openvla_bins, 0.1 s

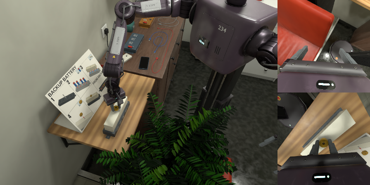R -130 86 1159, -1 67 74, -85 39 -36, 31. L 556 276 862, -57 59 58, -11 -75 65, 110. Base. Camera 1879, 1 -68 -74

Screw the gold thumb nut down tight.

128 129 129 128 157 160 1 128 128 128 128 128 128 255 128 128 128
